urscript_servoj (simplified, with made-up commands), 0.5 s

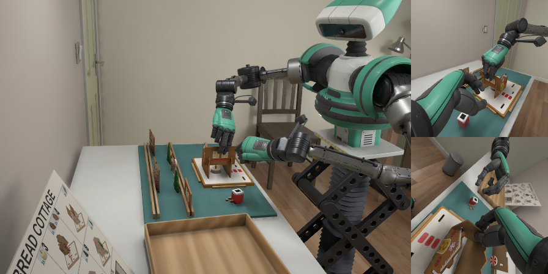R joints 78 38 -79 102 83 -56 -30, 481 5 944, 21 -2 -98, 5 100 -1, 0, tips 14 41 124, 24 54 126, 6 56 125, -10 43 56, -22 41 51. L joints 5 57 -9 120 101 -45 -5, 423 134 967, -10 -69 -72, -85 44 -30, 19, tips 15 -30 124, 23 -64 126, 7 -64 125, -10 -40 66, -22 -39 60. Torso joints 274. Base. Camera 788 1154 1387, -20 -93 -32, -98 20 5
right: servoj([1.3640, 0.6557, -1.3724, 1.7873, 1.4563, -0.9749, -0.5278])
right: rq_move(255)
right: set_thumb([0.014, 0.041, 0.124])
right: set_index([0.024, 0.054, 0.126])
right: set_middle([0.006, 0.056, 0.125])
right: set_ring([-0.010, 0.043, 0.056])
right: set_little([-0.022, 0.041, 0.051])
left: servoj([0.0920, 0.9920, -0.1553, 2.0948, 1.7578, -0.7868, -0.0910])
left: rq_move(204)
left: set_thumb([0.015, -0.030, 0.124])
left: set_index([0.023, -0.064, 0.126])
left: set_middle([0.007, -0.064, 0.125])
left: set_ring([-0.010, -0.040, 0.066])
left: set_little([-0.022, -0.039, 0.060])
set_torso([0.274])
set_base([0.000, 0.000, 0.0000])

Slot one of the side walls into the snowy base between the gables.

right: servoj([1.3183, 0.6731, -1.3727, 1.7838, 1.4540, -0.9221, -0.5635])
right: set_thumb([0.016, 0.052, 0.121])
right: set_index([0.023, 0.048, 0.123])
right: set_middle([0.006, 0.051, 0.123])
right: set_ring([-0.010, 0.044, 0.056])
right: set_little([-0.021, 0.041, 0.051])
left: rq_move(205)
left: set_index([0.023, -0.063, 0.125])
left: set_middle([0.006, -0.063, 0.125])
left: set_little([-0.021, -0.039, 0.059])
set_base([0.000, 0.000, 0.0002])
